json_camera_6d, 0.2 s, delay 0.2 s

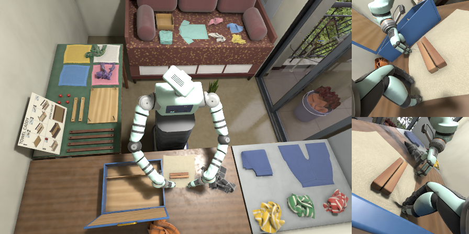R -42 527 1493, -9 45 89, 98 19 1, 0, tips 13 31 106, 19 40 105, 6 40 106. L 128 522 1508, -9 45 89, 91 -32 26, 30, tips 13 -18 104, 17 -61 105, 3 -61 105. Base. Camera 1580, 9 -45 -89
{"right": {"position": [-0.042, 0.527, 1.493], "rotation": [0.161, -0.872, 0.463, 0.983, 0.185, 0.006], "gripper": 0.000, "thumb": [0.013, 0.031, 0.106], "index": [0.019, 0.040, 0.105], "middle": [0.006, 0.040, 0.106]}, "left": {"position": [0.128, 0.522, 1.508], "rotation": [-0.405, -0.833, 0.378, 0.910, -0.324, 0.260], "gripper": 0.030, "thumb": [0.013, -0.018, 0.104], "index": [0.017, -0.061, 0.105], "middle": [0.003, -0.061, 0.105]}, "base": [0.000, 0.000, 0.000]}

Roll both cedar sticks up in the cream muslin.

{"right": {"position": [-0.042, 0.528, 1.496], "rotation": [0.161, -0.872, 0.461, 0.983, 0.185, 0.007], "gripper": 0.000, "thumb": [0.014, 0.051, 0.098], "index": [0.016, 0.028, 0.099], "middle": [0.004, 0.033, 0.102]}, "left": {"position": [0.125, 0.526, 1.512], "rotation": [-0.405, -0.832, 0.378, 0.909, -0.325, 0.259], "gripper": 0.031, "thumb": [0.013, -0.018, 0.104], "index": [0.017, -0.061, 0.105], "middle": [0.003, -0.060, 0.105]}, "base": [0.000, 0.000, 0.000]}
